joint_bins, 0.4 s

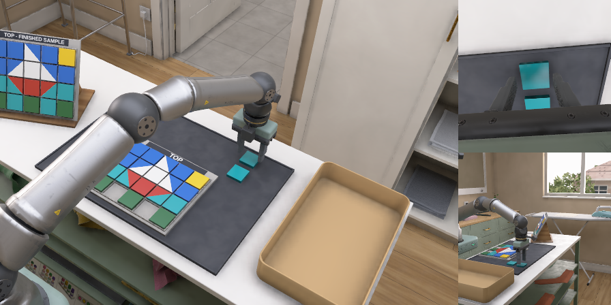R joints 8 62 -14 47 13 71 -19, 725 -168 899, 0 0 -100, 0 -100 0, 54. Torso joints 509. Base. Camera -135 -557 1818, 63 33 -70, 53 -85 7

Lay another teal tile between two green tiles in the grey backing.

128 130 128 128 128 125 128 126 128 128 128 128
